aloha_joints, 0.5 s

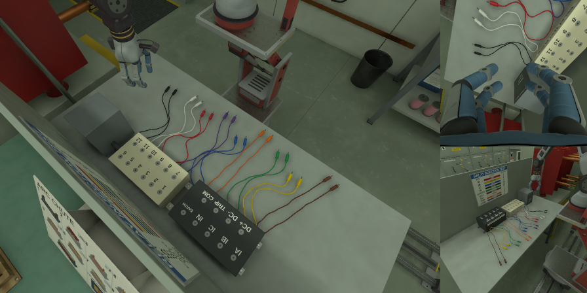R joints 4 27 122 -1 31 -35, 609 -37 282, 0 -1 -100, 85 53 0, 47, tips 18 -34 147, 18 29 147, -18 29 147, -18 -29 147. Torso joints 591. Base. Camera 862 500 830, -36 -28 -89, -64 77 1
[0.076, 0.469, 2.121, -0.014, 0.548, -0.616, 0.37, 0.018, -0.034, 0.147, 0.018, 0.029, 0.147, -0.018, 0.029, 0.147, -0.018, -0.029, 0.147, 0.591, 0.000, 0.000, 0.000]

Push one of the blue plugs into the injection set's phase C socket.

[-0.109, 0.509, 2.224, -0.013, 0.407, -0.057, 0.28, 0.018, -0.028, 0.147, 0.018, 0.028, 0.146, -0.018, 0.028, 0.146, -0.018, -0.028, 0.146, 0.591, 0.000, 0.000, 0.000]
